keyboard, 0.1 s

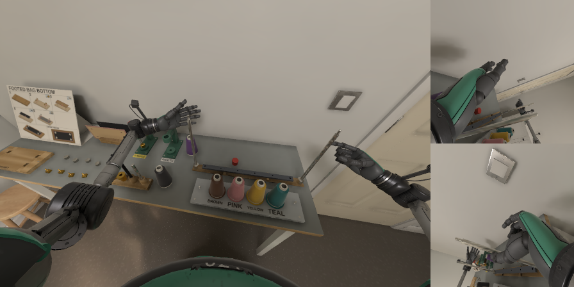R 442 386 349, -95 -18 25, 24 10 97, 45, tips 15 6 124, 15 87 125, 6 44 74, -10 40 66, -22 39 60. L -105 340 488, 91 -17 -37, -39 -12 -91, 32, tips 65 -96 79, 26 -142 99, 4 -145 110, -17 -132 110, -39 -105 99. Base. Head 4 44. Camera 596, 0 71 71, 100 0 0

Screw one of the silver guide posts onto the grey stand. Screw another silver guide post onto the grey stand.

R> x1 L> x6 thumb 0 1 1 index 0 10 7 middle 0 5 4 ring 0 3 2
